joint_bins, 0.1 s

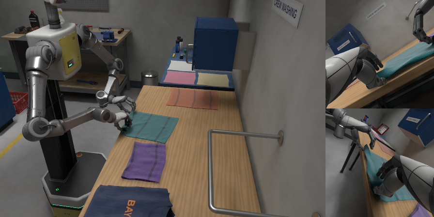R joints 11 49 -55 122 27 -32 9, 453 -118 833, 15 22 -96, 52 81 26, 34, tips 14 25 134, 25 75 135, 6 76 135, -12 74 131. L joints 26 37 -99 102 -61 -88 120, 447 89 833, 70 -7 -71, -71 2 -71, 33, tips 15 -26 134, 25 -75 135, 6 -75 135, -12 -75 131. Torso joints 825. Base. Camera 877 -1391 1749, -12 85 -51, 99 14 1

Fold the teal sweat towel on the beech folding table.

128 128 128 128 128 128 128 79 128 128 128 128 128 128 128 128 128 128 128 128 128 128 128 129 128 128 128 79 128 128 128 128 128 128 128 128 128 128 128 128 128 128 128 128
